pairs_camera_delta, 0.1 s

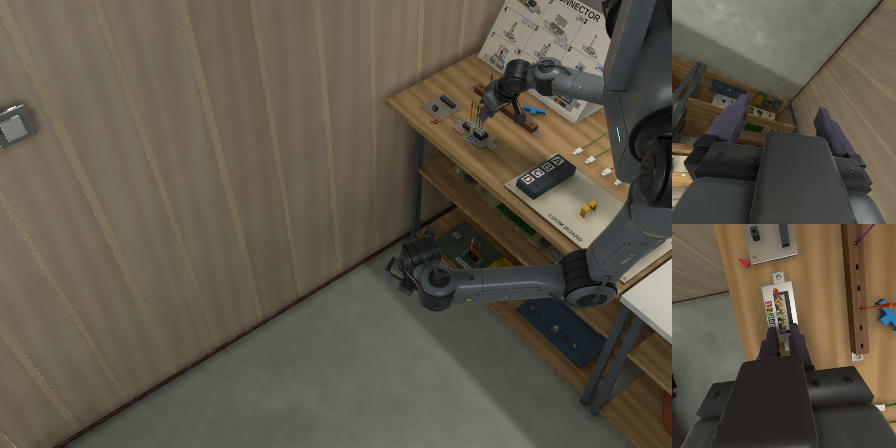R 429 -313 2055, -19 33 92, 82 -47 34, 18. L 169 145 1644, -1 39 92, -85 -49 20, 94. Base. Camera 1496, -6 -64 -76

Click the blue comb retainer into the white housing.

R: position x=+5 y=-2 z=-9 rotation rx=+0.0 ry=+0.3 rz=+0.4 | base forward=+0 left=+0 turn_left=+0.0
